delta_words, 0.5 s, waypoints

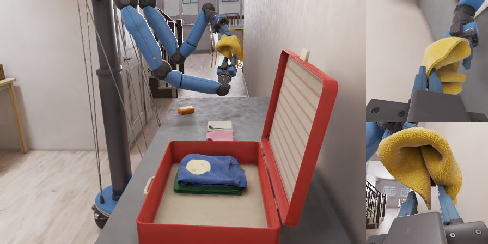R 247 265 1809, 29 -57 77, 87 -18 -47, 40. L 235 144 1823, 41 61 -68, -32 79 52, 7. Base. Camera 574, -1 32 95, 100 4 0

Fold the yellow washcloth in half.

R right 0 close 40 L tipaway 0 close 1 B500500500
